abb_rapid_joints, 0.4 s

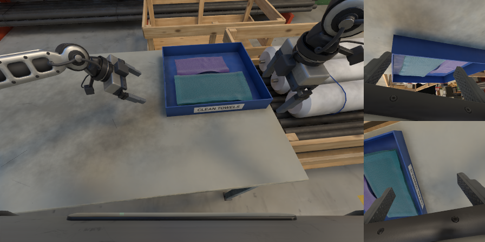R joints 113 62 -117 119 -91 74 -40, 411 -257 1026, 15 1 -99, -98 -9 -15, 110. L joints 73 53 -92 96 -82 40 -47, 510 151 943, 29 -57 -77, 95 23 18, 110. Torso joints 477. Base. Head 0 57. Camera 110 0 1337, 54 0 -84, 0 -100 0
T_ROB_R: MoveAbsJ [113.0,62.1,-117.0,118.9,-90.5,73.7,-39.9], vmax, fine, tool0;
T_ROB_R: g_MoveTo 110.0;
T_ROB_L: MoveAbsJ [73.4,53.4,-91.6,95.6,-81.8,39.5,-47.4], vmax, fine, tool0;
T_ROB_L: g_MoveTo 109.8;
Set_torso [477.3];
Set_base [0.0,0.0,0.0];
Set_head [0.0,57.3];

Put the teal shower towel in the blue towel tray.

T_ROB_R: MoveAbsJ [113.3,61.0,-116.1,123.4,-91.0,74.4,-34.3], vmax, fine, tool0;
T_ROB_L: MoveAbsJ [83.1,60.5,-95.3,112.4,-94.5,54.3,-30.4], vmax, fine, tool0;
T_ROB_L: g_MoveTo 110.0;
